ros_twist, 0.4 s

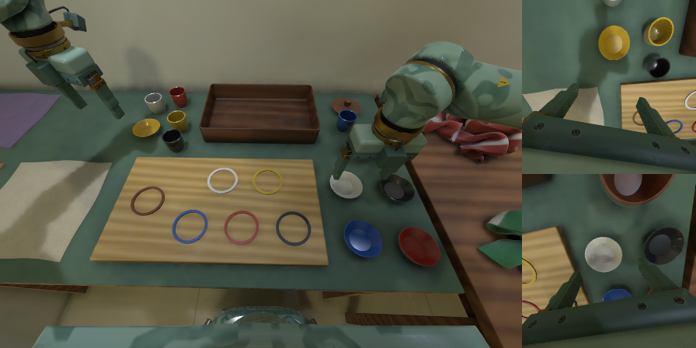R 436 -217 78, -1 0 -100, 0 -100 0, 94. L 565 364 150, -1 -1 -100, -33 -94 1, 97. Base. Head 0 56. Camera 191 0 439, 56 0 -83, 0 -100 0

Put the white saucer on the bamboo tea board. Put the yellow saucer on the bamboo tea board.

right_twist: {linear: {x: 0.014, y: 0.016, z: -0.032}, angular: {x: -0.01, y: -0.01, z: 0.00}}
right_gripper: {position: 0.094}
left_twist: {linear: {x: 0.122, y: -0.034, z: -0.094}, angular: {x: 0.01, y: 0.01, z: -0.31}}
left_gripper: {position: 0.093}
cmd_vel: {linear: {x: 0.000, y: 0.000}, angular: {z: 0.000}}
head: {pan: 0.00, tilt: 0.00}
